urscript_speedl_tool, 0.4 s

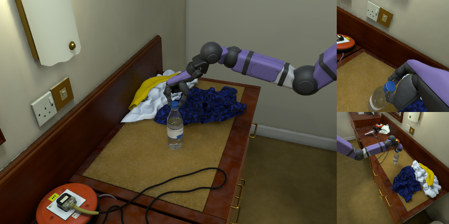R 8 606 923, -9 98 -19, -91 0 40, 23, tips 14 27 121, 25 65 123, 6 65 122, -8 29 70, -16 30 60. Base. Camera 823, -2 57 82, 100 3 0

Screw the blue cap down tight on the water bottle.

speedl(in_tool([0.003, 0.001, 0.003, -0.12, 0.00, 0.52]), a=5)
rq_move(235)
set_thumb([0.000, 0.006, -0.003])
set_index([-0.001, -0.003, -0.001])
set_middle([-0.001, -0.007, -0.003])
set_ring([0.000, -0.001, -0.008])
set_little([-0.001, 0.001, -0.003])
set_base([0.000, 0.000, 0.000])
